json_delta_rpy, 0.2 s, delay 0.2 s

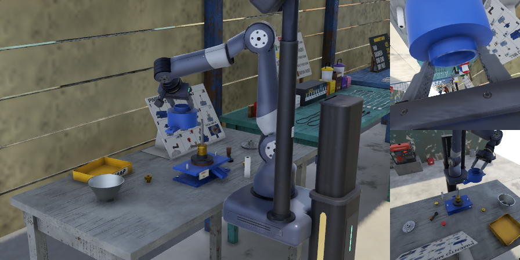R 448 40 342, 25 -67 -70, 94 34 1, 65. Base. Camera -799 1441 817, 62 -73 -29, -77 -64 -1

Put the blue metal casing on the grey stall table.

{"arm": {"position": {"x": -6.6, "y": 37.2, "z": -29.3}, "rotation": {"roll": 0.4, "pitch": 0.2, "yaw": 6.5}, "grip": 0.50}}
